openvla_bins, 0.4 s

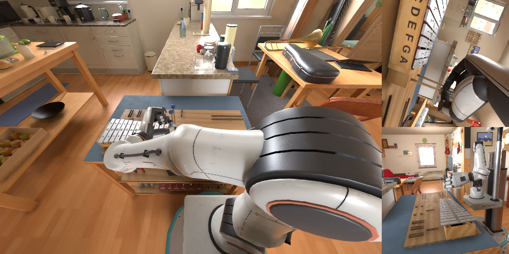R -84 -27 625, 78 -18 60, -55 -65 52, 0, tips 25 55 155, 27 76 157, 9 63 94, -14 59 84, -30 57 76. Base. Head 0 48. Camera 1349, 0 -67 -74

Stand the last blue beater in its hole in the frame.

128 130 130 128 128 128 0 128 128 128 128 128 128 128 128 128 128 128 128 128 128 128 128 128 128 128 128
